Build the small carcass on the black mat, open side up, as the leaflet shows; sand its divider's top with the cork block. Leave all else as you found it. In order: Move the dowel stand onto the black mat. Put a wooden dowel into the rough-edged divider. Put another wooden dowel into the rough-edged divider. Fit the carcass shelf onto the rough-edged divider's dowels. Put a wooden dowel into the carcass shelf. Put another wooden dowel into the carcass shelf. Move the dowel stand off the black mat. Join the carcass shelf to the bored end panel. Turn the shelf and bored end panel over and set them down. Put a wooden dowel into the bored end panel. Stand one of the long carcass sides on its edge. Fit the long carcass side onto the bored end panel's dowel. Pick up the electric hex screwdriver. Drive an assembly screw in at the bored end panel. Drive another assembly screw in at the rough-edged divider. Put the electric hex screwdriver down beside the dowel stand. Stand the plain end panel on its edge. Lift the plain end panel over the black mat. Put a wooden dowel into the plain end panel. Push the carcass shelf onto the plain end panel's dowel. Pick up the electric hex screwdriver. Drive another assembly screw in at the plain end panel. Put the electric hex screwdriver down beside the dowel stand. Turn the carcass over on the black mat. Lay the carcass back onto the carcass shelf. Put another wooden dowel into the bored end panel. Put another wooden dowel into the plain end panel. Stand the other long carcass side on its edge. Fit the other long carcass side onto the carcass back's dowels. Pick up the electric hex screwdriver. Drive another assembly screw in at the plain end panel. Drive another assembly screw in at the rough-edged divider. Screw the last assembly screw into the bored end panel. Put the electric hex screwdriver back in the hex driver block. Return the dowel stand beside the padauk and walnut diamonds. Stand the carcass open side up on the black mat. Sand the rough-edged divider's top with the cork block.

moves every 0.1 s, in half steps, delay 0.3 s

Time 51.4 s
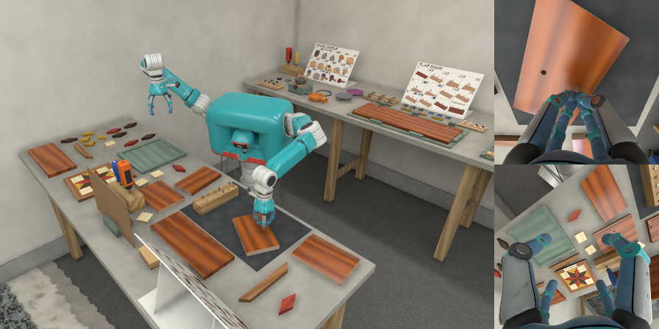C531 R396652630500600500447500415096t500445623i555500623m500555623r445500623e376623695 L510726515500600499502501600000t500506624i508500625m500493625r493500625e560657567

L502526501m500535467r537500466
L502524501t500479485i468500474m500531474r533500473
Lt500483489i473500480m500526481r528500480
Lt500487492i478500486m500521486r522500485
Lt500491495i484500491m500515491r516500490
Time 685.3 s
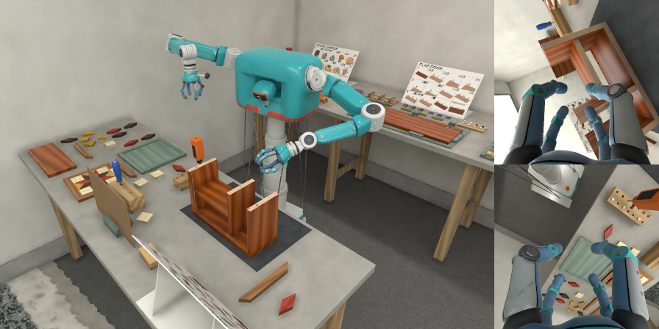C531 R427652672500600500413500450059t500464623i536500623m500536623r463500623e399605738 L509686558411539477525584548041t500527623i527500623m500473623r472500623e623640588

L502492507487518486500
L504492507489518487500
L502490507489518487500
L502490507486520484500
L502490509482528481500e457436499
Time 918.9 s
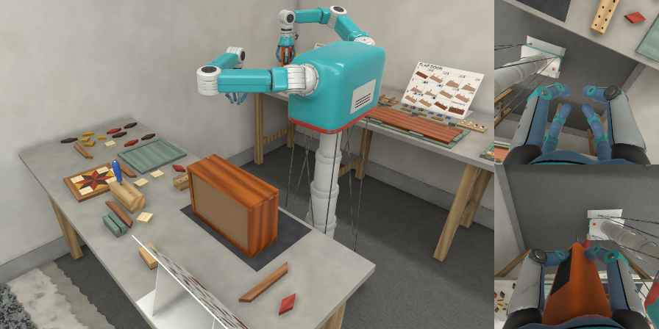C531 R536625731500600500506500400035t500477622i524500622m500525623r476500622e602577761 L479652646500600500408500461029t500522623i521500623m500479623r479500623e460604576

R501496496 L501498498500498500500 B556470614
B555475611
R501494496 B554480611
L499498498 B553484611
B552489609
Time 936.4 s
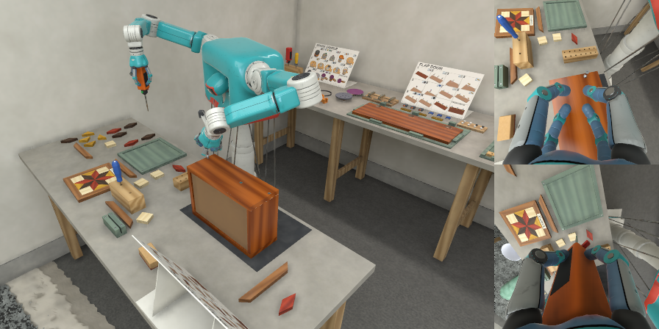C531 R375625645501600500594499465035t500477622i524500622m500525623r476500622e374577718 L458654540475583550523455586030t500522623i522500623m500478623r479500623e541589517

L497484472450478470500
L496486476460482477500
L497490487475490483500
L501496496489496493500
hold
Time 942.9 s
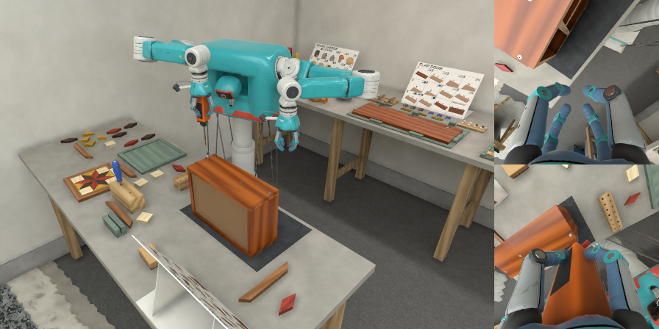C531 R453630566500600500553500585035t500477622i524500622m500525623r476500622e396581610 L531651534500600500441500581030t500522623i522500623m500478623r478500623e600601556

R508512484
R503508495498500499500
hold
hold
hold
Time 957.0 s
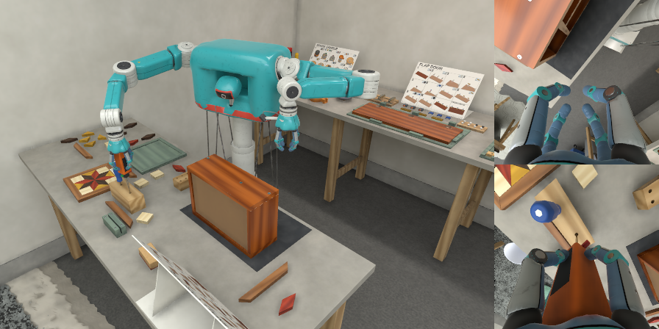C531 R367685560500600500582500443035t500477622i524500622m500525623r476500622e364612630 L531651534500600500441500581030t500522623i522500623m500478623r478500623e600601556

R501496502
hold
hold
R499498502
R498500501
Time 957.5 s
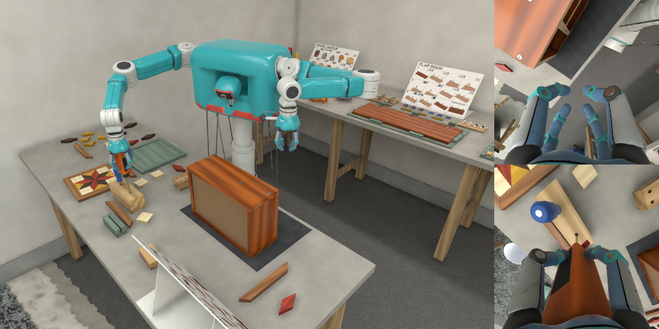C531 R367685560500600500582500443035t500477622i524500622m500525623r476500622e363612630 L531651534500600500441500581030t500522623i522500623m500478623r478500623e600601556

R502500501
R504500499501500502500
R505500503
R504502507
R500502508
R496502509
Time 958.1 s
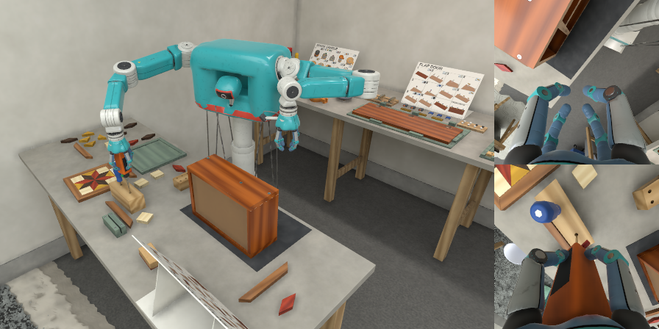C531 R368685560500600500582500443035t500477622i524500622m500525623r476500622e364612630 L531651534500600500441500581030t500522623i522500623m500478623r478500623e600601556

R495502505
R495496497
R499494496
R503494497
R504498499
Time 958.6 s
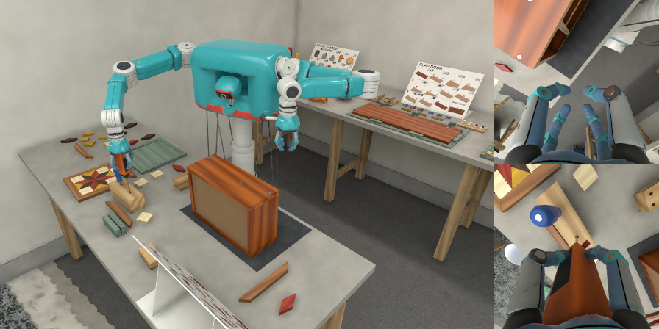C531 R367686561500600500582501443035t500477622i524500622m500525623r476500622e364613630 L531651534500600500441500581030t500522623i522500623m500478623r478500623e600601556

R503502503
hold
hold
hold
R501514502
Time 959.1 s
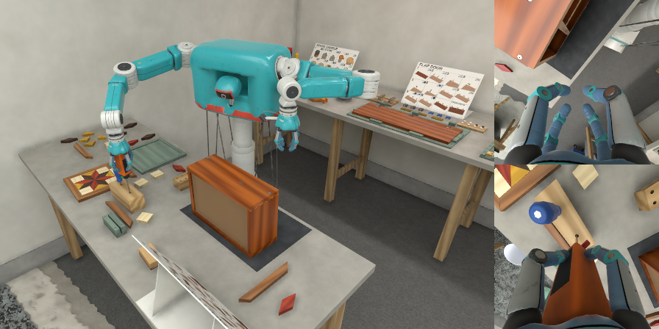C531 R367687560500600501582501443035t500477622i524500622m500525623r476500622e364613630 L531651534500600500441500581030t500522623i522500623m500478623r478500623e600601556

R501532502
R501540502
R502536501
R502528501
R502520501498500499500
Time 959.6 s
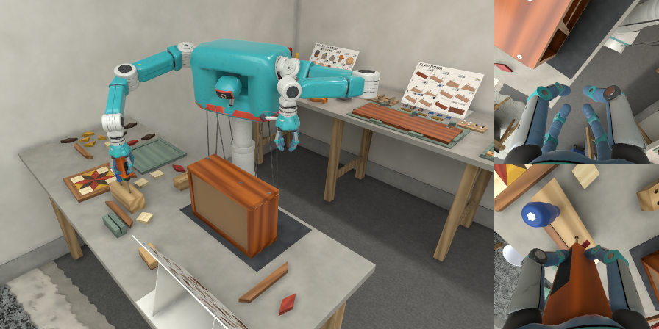C531 R367692560500600501582501443035t500477622i524500622m500525623r476500622e365617629 L531651534500600500441500581030t500522623i522500623m500478623r478500623e600601556

R502510501
hold
hold
R502494501
R499496502500500500500t500526484i463500474m500461473r538500474
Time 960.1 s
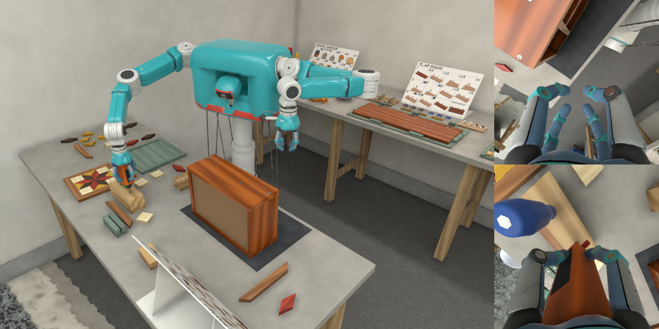C531 R367699561500600501582501443035t500477622i524500622m500525623r476500622e367621629 L531651534500600500441500581030t500522623i522500623m500478623r478500623e600601556

Rt500510496i485500494m500484494r515500494
Rt500499500i501500500m500501500r499500500
Rt500498500i502500500m500502500r498500500
Rt500497500i502500500m500502500r498500500
R501496502t500497500i503500500m500503500r497500500
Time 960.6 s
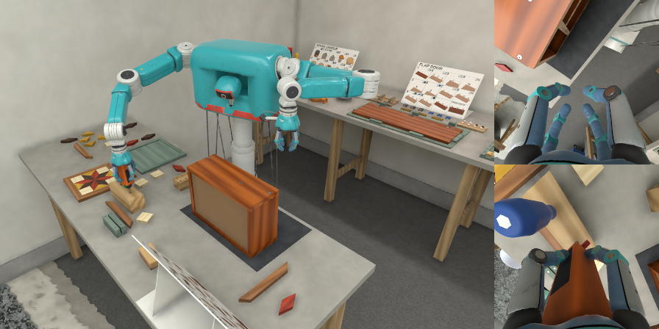C531 R367699561500600501582501443036t500476622i525500623m500526623r475500623e367621628 L531651534500600500441500581030t500522623i522500623m500478623r478500623e600601556

Rt500490501i510500500m500510500r490500500
Rt500492501i509500500m500509500r491500500
hold
Rt500497500
hold
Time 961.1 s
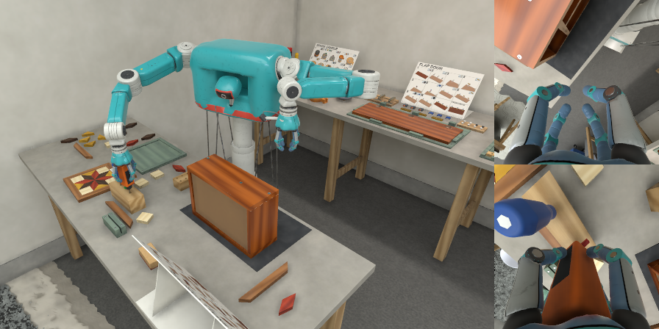C531 R367699561500600501582501443051t500468623i532500623m500533624r468500623e367621629 L531651534500600500441500581030t500522623i522500623m500478623r478500623e600601556

hold
hold
R499484502
R499466502
R502444501e488464507
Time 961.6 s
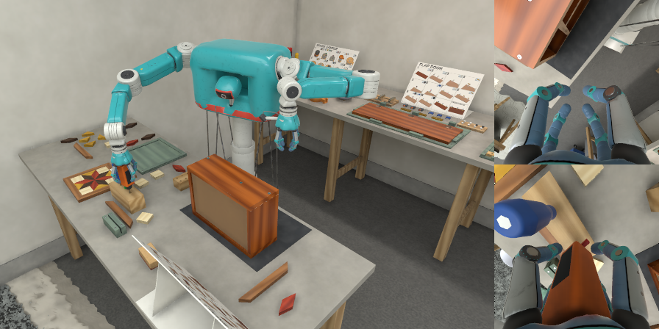C531 R367699561500600501582501443060t500463623i536500623m500537624r463500623e367621629 L531651534500600500441500581030t500522623i522500623m500478623r478500623e600601556

R501424502t500496500i504500500m500504500r496500500e484454504
R500400508500504500500t500487500i513500500m500512500r488500500e477442517
R497386518498512501500t500480500i521500500m500520500r480500500e470436529
R492388537491534502500t500479500i522500500m500522500r478500500e459428553
R491402558487558503500m500516499
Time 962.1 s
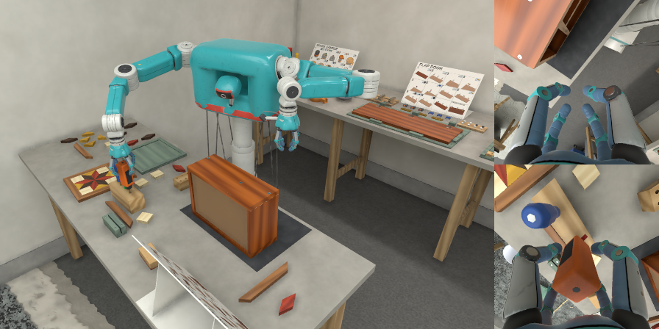C531 R367686561500600501582501442064t500461623i538500623m500539624r462500623e362610631 L531651534500600500441500581030t500522623i522500623m500478623r478500623e600601556

R493414566484568504500t500493500
R496428571484570504500
R511448569486570505500
R530476568488570507500i501500500
R552508569494570509500
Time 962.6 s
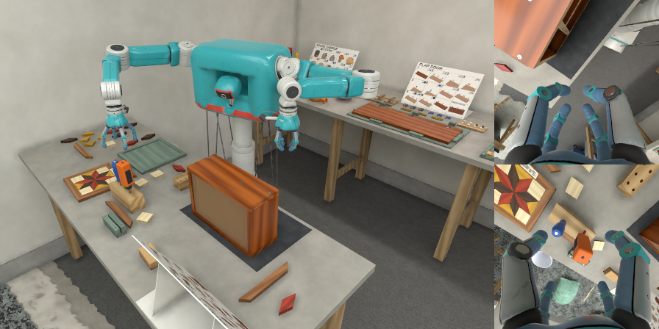C531 R365659574494599490549494413110t500438623i561500623m500562623r438500624e351593651 L531651534500600500441500581030t500522623i522500623m500478623r478500623e600601556

R571536570497572510500
R581554569497572510500e508516471
R586562568497572510500e512524455
R586564566497572510500
R587566562498572508500
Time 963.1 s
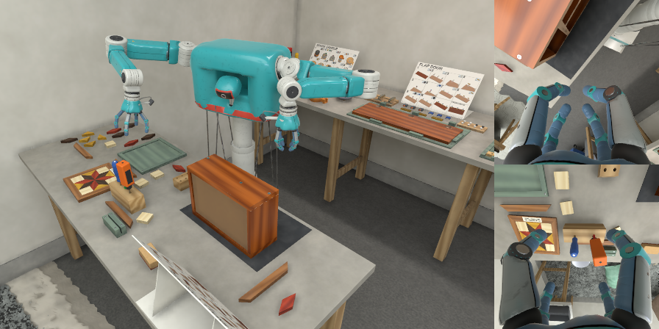C531 R377660593479597491485487402112t500437623i562500623m500563623r438500623e350592656 L531651534500600500441500581030t500522623i522500623m500478623r478500623e600601556

R588570550496572501500
R589576538493570494500
R589582523489568487500
R587586514487568480500
R589590509485566478500
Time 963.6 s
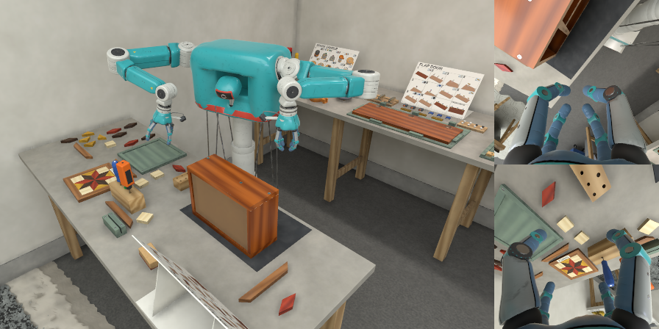C531 R401679609473596504428483433112t500437623i563500623m500563623r438500623e356608639 L531651534500600500441500581030t500522623i522500623m500478623r478500623e600601556

R585586506485562478500
R575574507489554480500e529584509
R556554506491542485500
R530528504494524492500
R510508501
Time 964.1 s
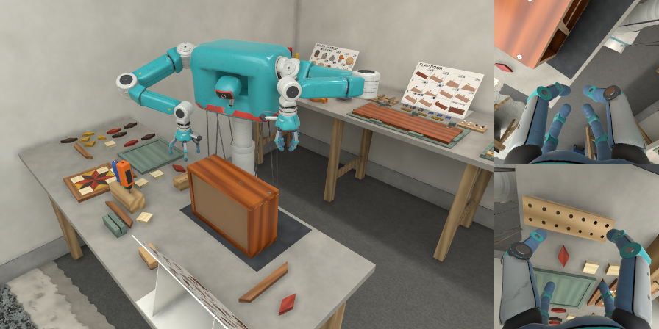C531 R425704612495600503401495489112t500437623i563500623m500563623r438500623e364635638 L531651534500600500441500581030t500522623i522500623m500478623r478500623e600601556

hold
hold
R499496502
hold
R496504499
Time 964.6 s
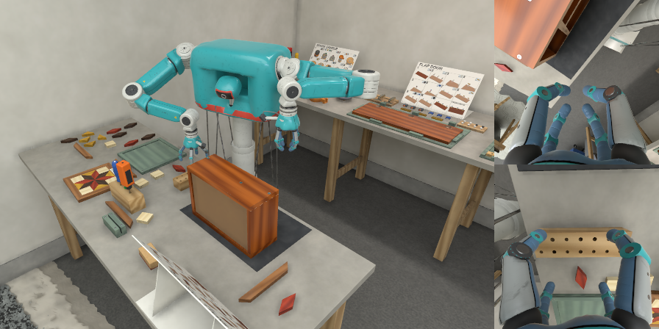C531 R431710612500600500400500504112t500437623i563500623m500563623r438500623e366639639 L531651534500600500441500581030t500522623i522500623m500478623r478500623e600601556

R491514494500498500500
R491534494500496500500
R497556497
R499570502
R501572502e518534509
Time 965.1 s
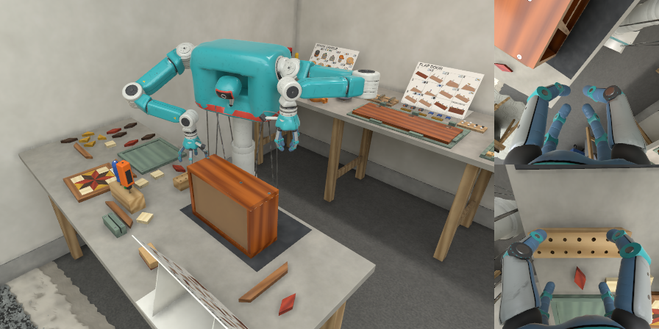C531 R430712611500600500400500503112t500437623i563500623m500563623r438500623e366641640 L531651534500600500441500581030t500522623i522500623m500478623r478500623e600601556

R502558501e515526504
R500536500e511518505
R499518502e505510503
hold
hold
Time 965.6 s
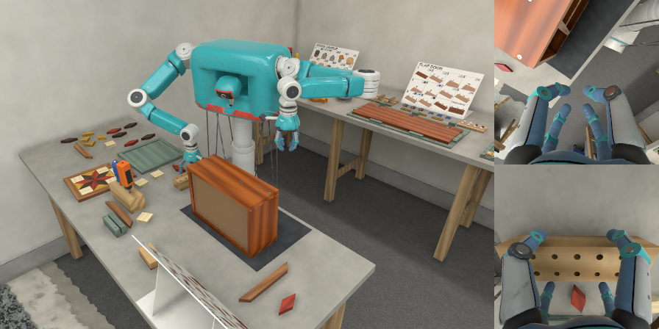C531 R430730611500600501400500502112t500438623i563500623m500563623r438500623e371649642 L531651534500600500441500581030t500522623i522500623m500478623r478500623e600601556

Rt500504500i496500500m500496500r503500500
Rt500512500i488500500m500488500r511500500
Rm500488500
Rt500508500i489500500m500488500r511500500
Rt500499500i488500500m500488500r511500500
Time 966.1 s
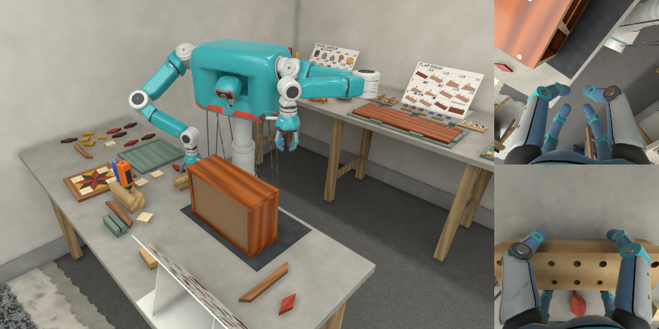C531 R429731611500600500400500502108t500440623i561500623m500561623r439500623e371649642 L531651534500600500441500581030t500522623i522500623m500478623r478500623e600601556

Rt500492500i501500500m500489500r511500500
Rt500502500i490500499m500490499
Rt500522498i465500492m500467492r532500492
R502498501t500539492i446500479m500450478r548500479
Rt500540489i442500473m500446472r552500473
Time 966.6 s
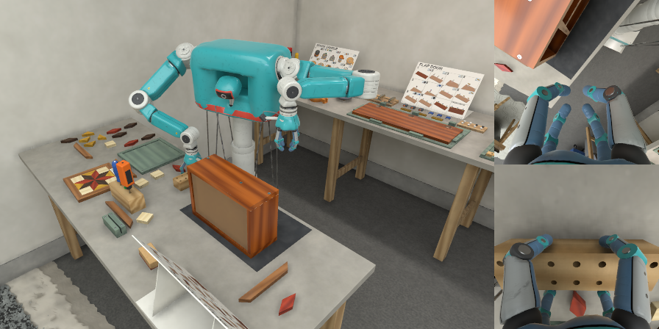C531 R429731611500600500400500502090t500443624i552500623m500547623r453500624e371649642 L531651534500600500441500581030t500522623i522500623m500478623r478500623e600601556

hold
Rt500538490
Ri444500474m500448473r550500474
hold
hold
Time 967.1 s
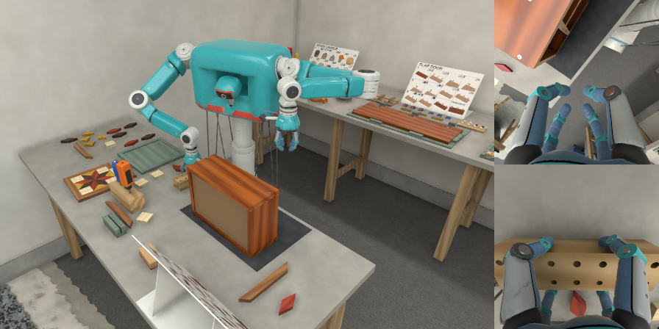C531 R429731611500600500400500502081t500450623i549500623m500544623r457500623e371649642 L531651534500600500441500581030t500522623i522500623m500478623r478500623e600601556

hold
R500464500
R495432497498498499500i444501474r550501475
R471416476498482499500i444501474r550501474
R446410455500464500500i444501474r550501475e462414480
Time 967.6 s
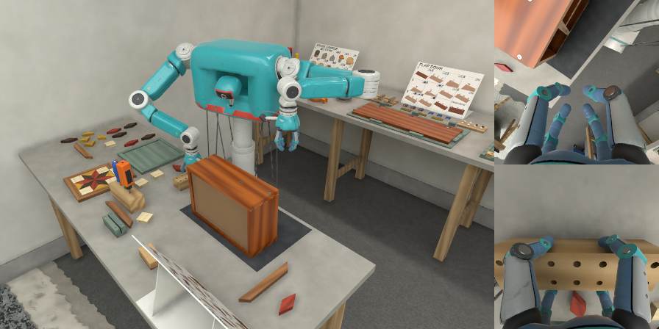C531 R429731611500600501400500502081t500450623i549500623m500544623r457500623e370648642 L531651534500600500441500581030t500522623i522500623m500478623r478500623e600601556

R429414440500452500500i444502474r550502474e463404482
R424422433500448500500i444502474r550502474e470412490
R423424432500448500500i444502474r550502474e476422496
R423426437500450500500i444502474r550502474e482430499
R434436446500456500500i444502474r550502474e487446501
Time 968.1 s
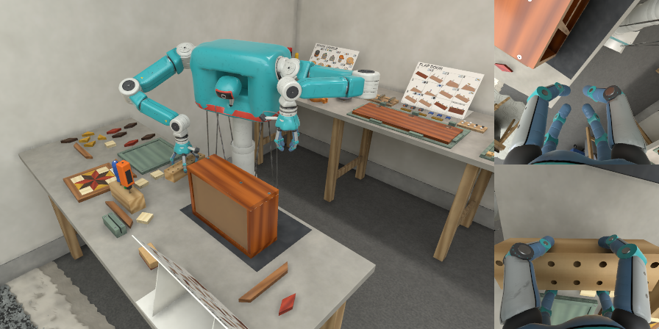C531 R417709600500600500404500473081t500450623i549500623m500544623r457500623e361627639 L531651534500600500441500581030t500522623i522500623m500478623r478500623e600601556

R451452458500466500500i444502474r550502474e494464498
R475472477500482500500i444502474r550502474e496480501
R491486494i444503474r550503474e498492501
Ri444503474r550503475e500498500
Ri444503474r550503475
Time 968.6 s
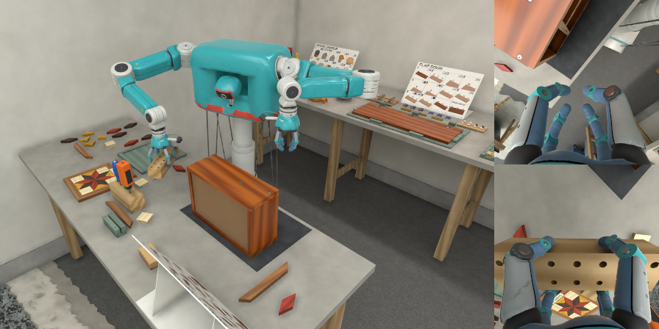C531 R400693585500600500421500438081t500450623i549500623m500544623r457500623e357614639 L531651534500600500441500581030t500522623i522500623m500478623r478500623e600601556

Ri444503474r550503475
Ri444503474r551503475
R502496501i444503474r551503475
R502498501i444503474r550503475
R499496502500498500500i444503474r550503474
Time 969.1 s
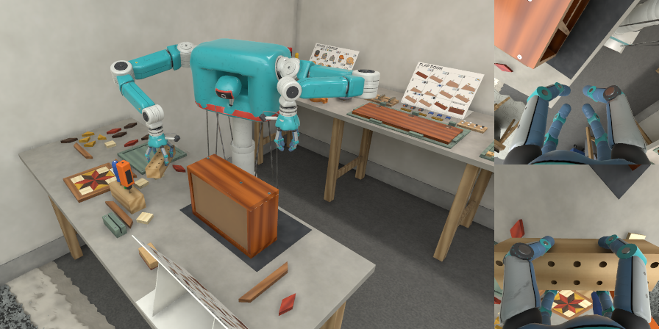C531 R399693585500600500422500438081t500450623i549500623m500544623r457500623e357614639 L531651534500600500441500581030t500522623i522500623m500478623r478500623e600601556

Ri444503474r550504474
Ri444504474r550504474
Rt500537491i444504474r550504475
R498482506500504500500i444504474r550504475
R493458513500508500500i444504474r550504475
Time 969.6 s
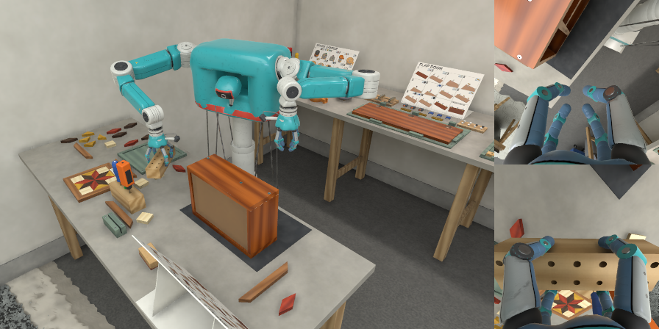C531 R399693585500600500422500437081t500450623i549500623m500544623r457500623e358614639 L531651534500600500441500581030t500522623i522500623m500478623r478500623e600601556

R487430519498510499500i444504474r550504475
R481410526500514500500i444504474r550504475
R480398530500516500500i444504474r551504474
R479396532500516500500i444504474r550504474e480436544
R482406528500516500500i444504474r550504475e485442542
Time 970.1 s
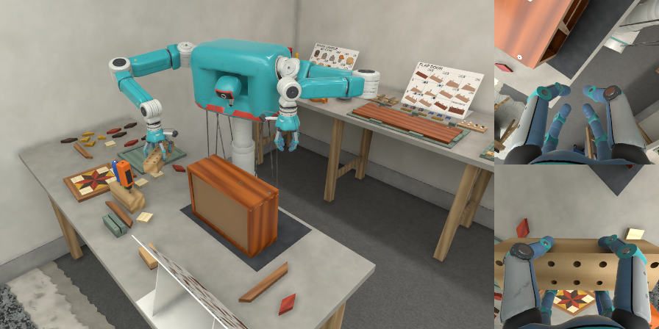C531 R397683588500600499418500442081t500450623i549500623m500544623r457500623e354607644 L531651534500600500441500581030t500522623i522500623m500478623r478500623e600601556

R486422523500514500500t500536491i444504474r550504475e491454533
R490448516502508501500i444504474r550504474
R496474507i444504474r551504474
R499492502500500500500i444504474r550504474
Ri444504474r550505475
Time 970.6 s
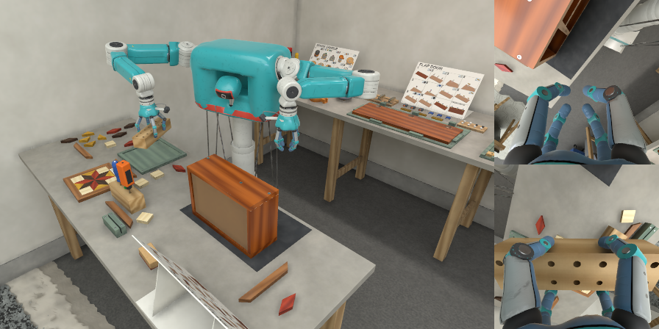C531 R392659595500600499411500454081t500450623i549500623m500544623r457500623e350593654 L531651534500600500441500581030t500522623i522500623m500478623r478500623e600601556

Ri444505474r550505475
Ri444505474r550505475 B500500503
Ri444505474r551505474 B500500511
Ri444505474m499448473r551505474 B500500524
R504494501i444505474m499448473r550505474 L503498503 B500501538
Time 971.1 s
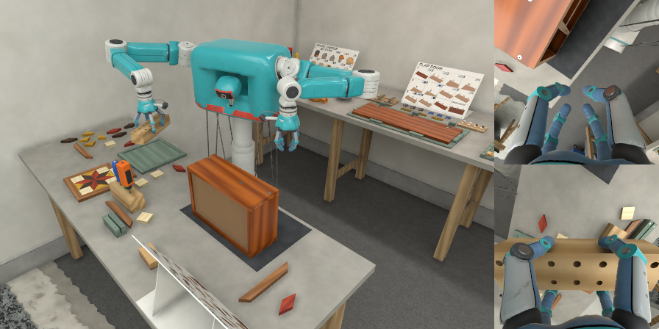C531 R391658596500600500411500455081t500450623i549500623m500544623r457500623e350593654 L531651534500600500441500581030t500522623i522500623m500478623r478500623e600601556

Ri444505474m499448473r550505474 B500502548
Ri444505474m499448473r550505475 L504498501 B500503556
R501496498i444505474m499448473r550505475 L502498501 B500505564
Rt500535492i444505474m499448473r550505475 B501506569
Ri444505474m499448473r550505475 B501509572
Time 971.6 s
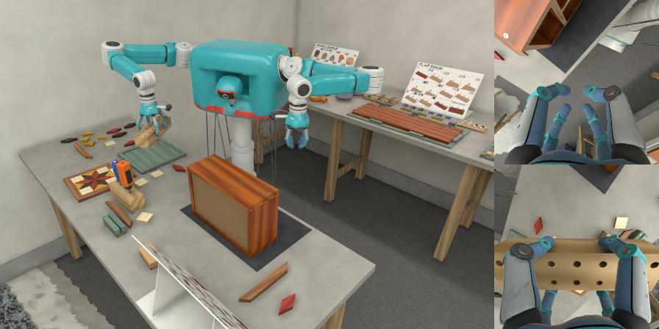C531 R398658585500600500417500444081t500450623i549500623m500544623r457500623e350593635 L545651541500600500432500573030t500522623i522500623m500478623r478500623e612601575

Ri444505474m499448473r551505474 L502498501 B500511572
Ri444505474m499448473r551505474 B500513572
Ri444505474m499448473r551505474 B502515573
R502496501i444505474m499448473r550506475 B502518566
Ri444505474m499448473r550506475 B502520555
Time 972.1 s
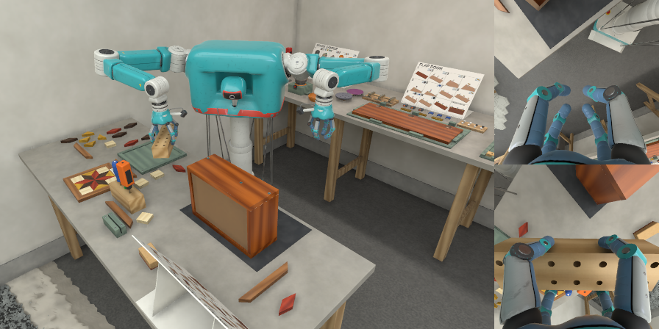C531 R417658564500600500435500424081t500450623i549500623m500544623r457500623e358593599 L570651560500600500415500553030t500522623i522500623m500478623r478500623e626600612

Ri444506474m499448473r551506474 B502522548
Ri444506474m499448473r551506474 B502524537
R499494502i444506474m499448473r551506474 L500498500 B501526524
Ri444506474m499448473r550506474 L501498498 B500527515
R497494503i444506474m499448473r550506475 B499527509
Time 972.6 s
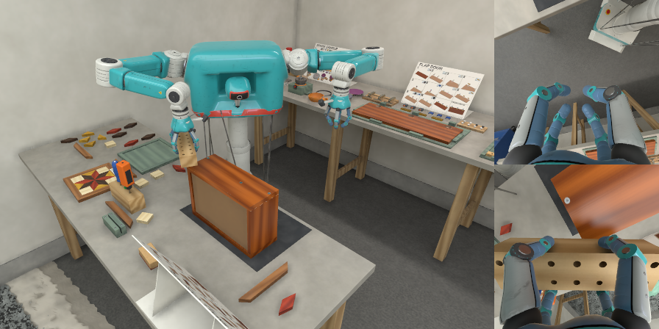C531 R438658549500600500455500411081t500450623i549500623m500544623r457500623e371593571 L588651582500600500405500531030t500522623i522500623m500478623r478500623e630600642

Ri444506474m499448473r550506475 B494528505
Rt500534492i444506474m499448473r551506474 B486528504
Ri444506474m499448473r551506474 B478526518
Ri444506474m499448473r551506474 B471524523
Ri444506474m499448473r551506474 B463523524
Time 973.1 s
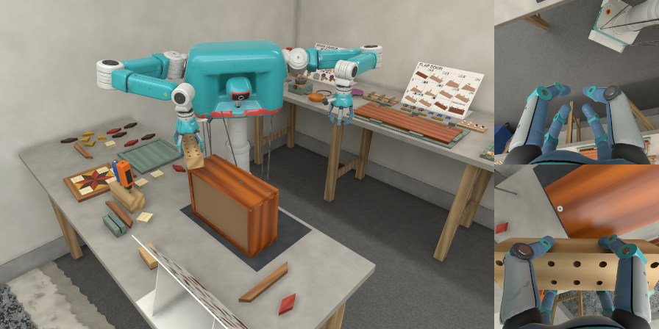C531 R438659550500600500454500411081t500450623i549500623m500544623r457500623e370593575 L588651582500600501405500531030t500522623i522500623m500478623r478500623e629601643

Ri444506474m499448473r551506474 B456523524
Ri444506474m499448473r551506474 B449522524
Rt500534493i444506474m499448473r551506474 B444520524
R501494504i444506474m499448473r551506474 B438519524
Ri444506474m499448473r551506474 B434518524
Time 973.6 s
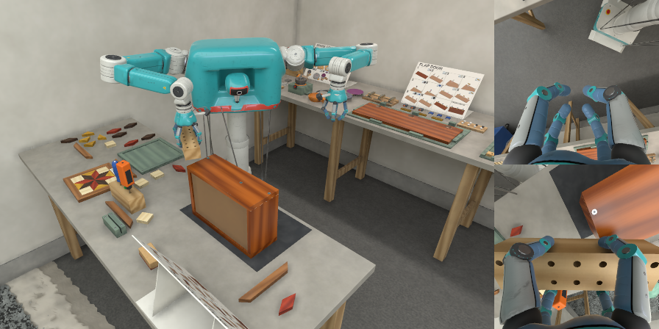C531 R436658569500600500454500411081t500449623i549500623m500544623r457500623e368593596 L586651601500600501405500531030t500522623i522500623m500478623r478500623e627601663

Ri444506474m499448473r551507474 B432517525
Ri444507474m499448473r551507474 B429515525
Ri444507474m499448473r551507474 B427514525
Ri444507474m499448473r551507474 B428513525
Ri444507474m499448473r551507474 B430511525
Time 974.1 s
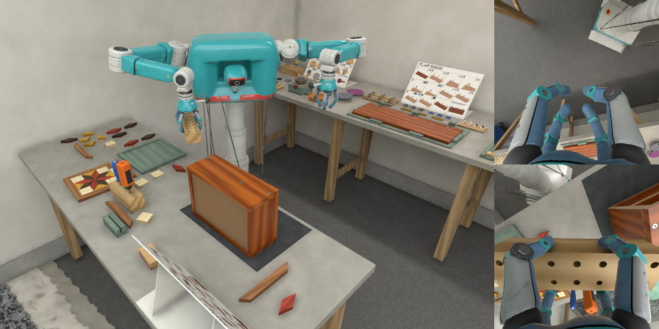C531 R432658604500600500454500411081t500449623i549500623m500544623r457500623e364593631 L582651636500600500405500531030t500522623i522500623m500478623r478500623e624601699

Ri444507474m499448473r551507474 B431510525
Rt500533493i444507474m499448473r551507474 B434509525
Ri444507474m499448473r551507474 B439508525
Ri444507474m499448473r551507474 B443507526
Ri444507474m499448473r551507473 B449506526
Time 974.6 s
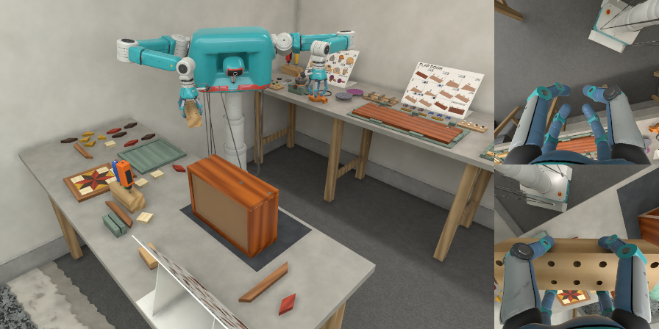C531 R428658641500600500454500411081t500449623i549500623m500544623r457500623e360593667 L578651673500600500405500531030t500522623i522500623m500478623r478500623e620601735

Ri444507474m499448473r551507473 L498498499 B456505526
Ri444507474m499448473r551507474 B463505526
Ri444507474m499448473r551507474 B471504526
Ri444507474m499448473r551507474 B479504526
R501496498i444507474m499448473r551507473 B487504523
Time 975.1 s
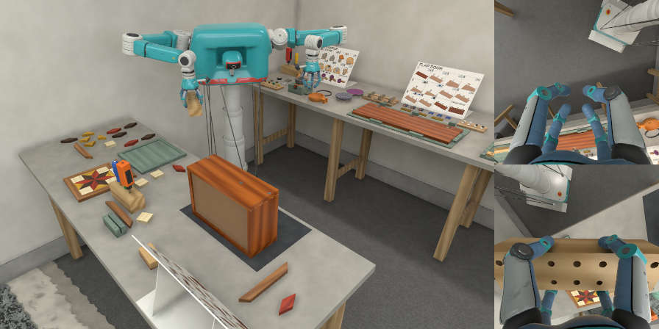C531 R426658668500600500454500411081t500449623i549500623m500544623r457500623e358593692 L575651700500600500405500531030t500522623i522500623m500478623r478500623e617601760

Ri445507474m499448473r551507474 B494505514
R498496499i445507474m499448473r551508474 L501498498 B498505495
R498496499i445508474m499448473r551508474 B498505472
Ri445508474m499448473r551508474 L498498499 B498505450
R496494507i445508474m499448473r551508474 B499504440
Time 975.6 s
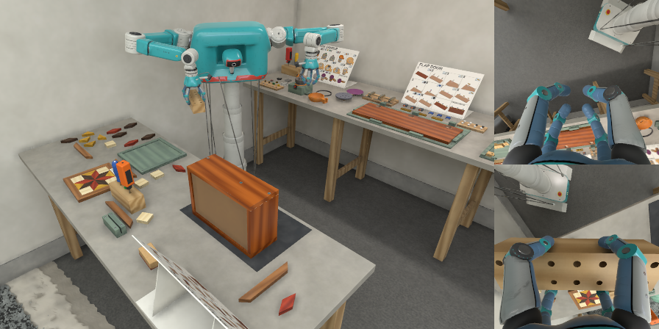C531 R428658673500600500457500410081t500449623i549500623m500544623r457500623e359593694 L577651710500600500404500528030t500522623i522500623m500478623r478500623e617601769

R498496501500502500500t500532494i445508474m499448473r551508474 L498498499 B499502435
Ri445508474m499448473r551508474 B499500433
Ri445508474m499448473r551508474 B500498439
R501494504i445508474m499448473r551508474 B501496452
Ri445508474m499448473r551508473 B501494468
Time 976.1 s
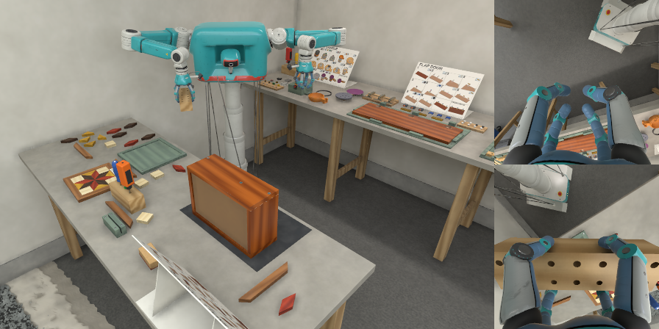C531 R410658683500600500440500420081t500449623i549500623m500544623r457500623e346593720 L563651690500600500411500546030t500522623i522500623m500478623r478500623e614601738

Ri445508474m499448473r551508473 L501498502 B500493483
R502494499i445508474m499448473r551508473
Ri445508474m499448473r551508474 L504496507
Ri445508474m499448473r551508474
R501494502500498500500i445508474m499448473r551508473
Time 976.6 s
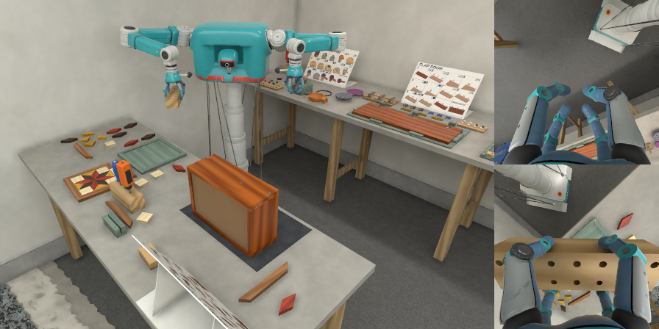C531 R400659691500600500430500428081t500449623i549500623m500544623r457500623e342593733 L552651679500600501418500557030t500522623i522500623m500478623r478500623e610601723

R500496500i445508474m499448473r551508473
Ri445508474m499448473r551508473
Ri445508474m499448473r551508474
Ri445508474m499448473r551508474
Ri445509474m499448473r551509473
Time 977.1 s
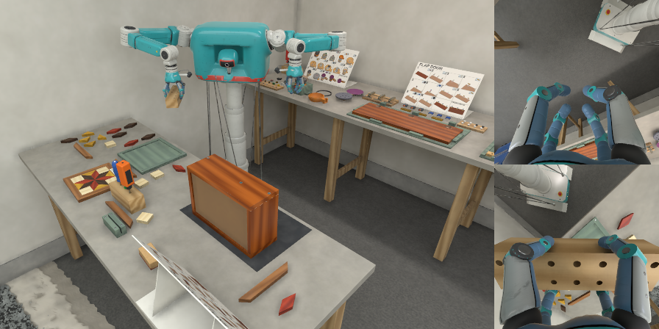C531 R400658691500600500431500428081t500449623i549500623m500544623r457500623e342593733 L552651678500600500418500557030t500522623i522500623m500478623r478500623e610601723

R499496502t500531494i445509474m499448473r551509473 B500500500
R480502513500504500500i445509474m499448473r551509473
R452512527500510500500i445509474m499448473r551509473
R424522544500516500500i445509474m499448473r551509473
R409528557500520500500i445509474m499448473r551509473
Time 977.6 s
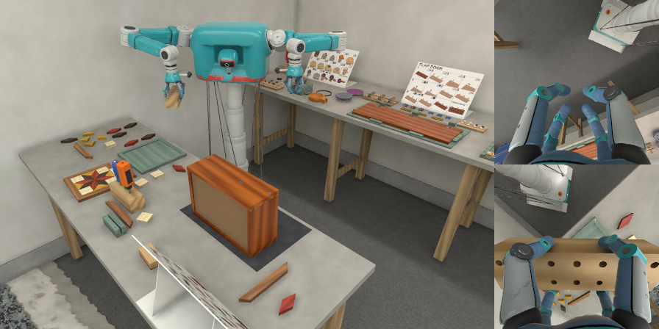C531 R399659691500600500431500428081t500449623i549500623m500544623r457500623e340593734 L552651678500600500418500557030t500522623i522500623m500478623r478500623e610601722

R399532561500522500500i445509474m499448473r551509473
R400532559500522500500i445509474m499448473r551509473
R400530559500522500500i445509474m499448473r551509473
R400530559500522500500i445509474m499448473r551509473
R398532558499520502500i445509474m499448473r551509473
